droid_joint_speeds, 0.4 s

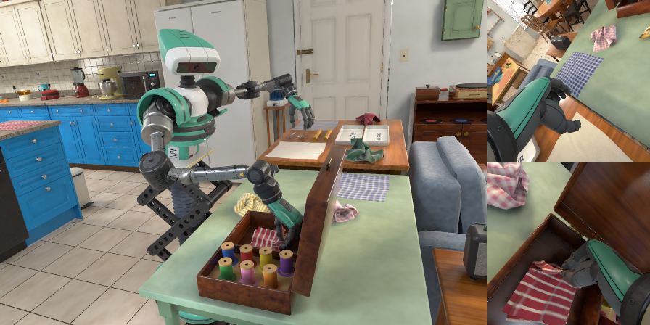R joints 47 55 -30 75 59 -70 4, 574 -442 31, -21 1 -98, 98 0 -21, 0, tips 14 35 125, 21 50 126, 4 51 126, -13 50 122, -28 51 110. L joints 85 76 -65 123 82 -66 18, 477 220 210, 0 0 -100, -87 50 0, 60, tips 15 -9 125, 21 -84 125, 4 -84 125, -12 -84 122, -28 -87 109. Torso joints 218. Base. Camera 812 -1269 564, -37 87 -32, 93 36 -9

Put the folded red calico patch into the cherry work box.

[0.00, 0.00, 0.00, 0.00, 0.00, 0.00, 0.00, 0.79, -0.003, -0.028, 0.003, 0.000, 0.031, 0.000, 0.000, 0.028, -0.001, 0.002, 0.025, -0.002, 0.003, 0.025, -0.003, 0.00, 0.00, 0.00, 0.00, 0.00, 0.00, 0.00, 0.38, 0.000, 0.000, 0.000, 0.000, 0.000, 0.000, 0.000, 0.000, 0.000, 0.000, 0.000, 0.000, 0.000, 0.000, 0.000, 0.000, 0.000, 0.000, 0.000]
